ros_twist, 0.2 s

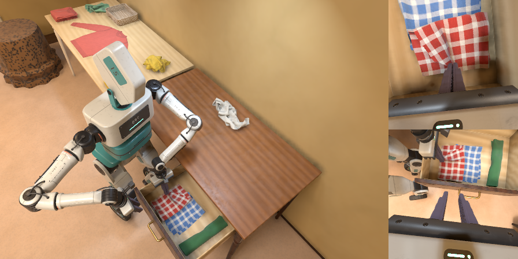R 371 -261 872, 10 35 -93, 95 -30 -1, 30. L 353 -38 652, 22 -6 -97, -29 -96 0, 2. Base. Camera 876 -538 2118, -36 53 -77, 80 60 3

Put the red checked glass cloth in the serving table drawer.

right_twist: {linear: {x: 0.000, y: 0.000, z: 0.000}, angular: {x: 0.00, y: 0.00, z: 0.00}}
right_gripper: {position: 0.030}
left_twist: {linear: {x: 0.003, y: -0.023, z: 0.061}, angular: {x: 0.08, y: 0.24, z: 0.00}}
left_gripper: {position: 0.000}
cmd_vel: {linear: {x: 0.000, y: 0.000}, angular: {z: 0.00}}
